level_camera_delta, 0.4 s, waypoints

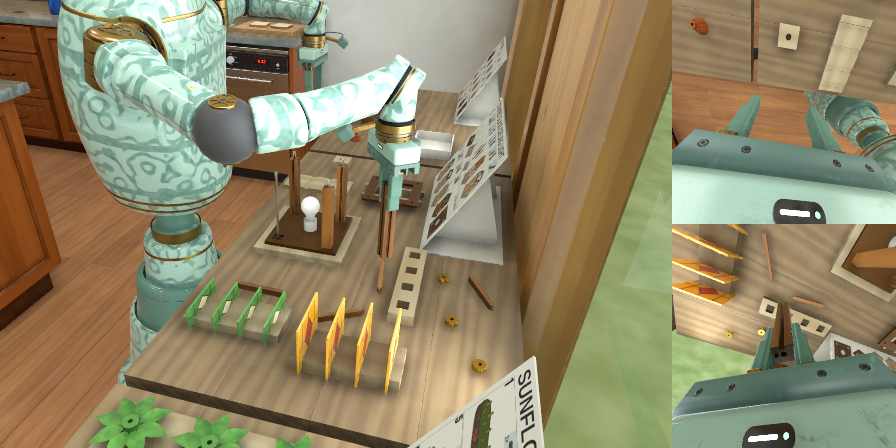R 108 431 815, 1 100 1, -35 0 94, 22. L -53 427 1501, 2 100 1, -34 1 -94, 64. Base. Camera 1468, 1 51 86, 100 -3 0

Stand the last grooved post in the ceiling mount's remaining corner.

R422431568500407501478 L500500501500500500500 B500499501
